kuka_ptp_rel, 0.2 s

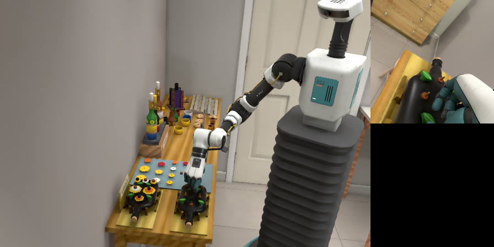R joints -10 36 107 41 -56 -9, 400 -360 72, 0 0 -100, 95 30 0, 8, tips 18 30 106, 18 63 107, 7 43 72, -10 41 61, -21 40 56. Torso joints 426. Base. Camera 1440 233 977, -75 -48 -45, -55 83 4

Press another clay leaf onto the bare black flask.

PTP_REL {A1 -0.03, A2 0.18, A3 0.21, A4 0.05, A5 -0.10, A6 0.21}
SET_middle({middle_x -1.0, middle_y -0.2, middle_z 1.2})
SET_ring({ring_x 0.1, ring_y -0.1, ring_z 1.3})
SET_little({little_x -0.7, little_y 0.1, little_z 0.9})
